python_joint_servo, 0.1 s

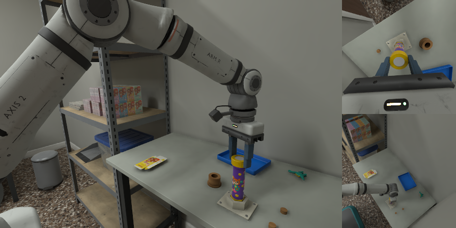R joints 20 36 82 0 63 0, 634 -205 159, 0 0 -100, 33 94 0, 46. Torso joints 446. Camera 162 -423 419, 66 71 -23, 73 -69 -4
arm.servo_j([0.341, 0.620, 1.429, -0.005, 1.091, -0.002])
arm.gripper.move(0.046)
torso.move(0.446)

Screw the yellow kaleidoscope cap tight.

arm.servo_j([0.341, 0.623, 1.426, -0.005, 1.094, 0.495])
arm.gripper.move(0.040)
